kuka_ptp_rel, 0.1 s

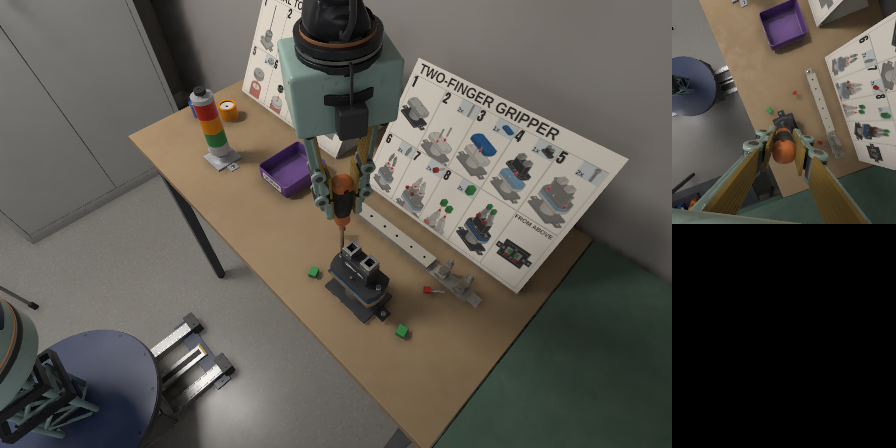R joints 34 37 97 0 46 -95, 689 -451 244, 1 -1 -100, 87 -49 1, 31. Torso joints 152. Base. Camera 428 -722 687, 40 44 -80, 73 -69 -1

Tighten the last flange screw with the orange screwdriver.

PTP_REL {A1 0.06, A2 0.03, A3 -0.06, A4 0.14, A5 0.11, A6 -9.15}
GRIP(0.0)
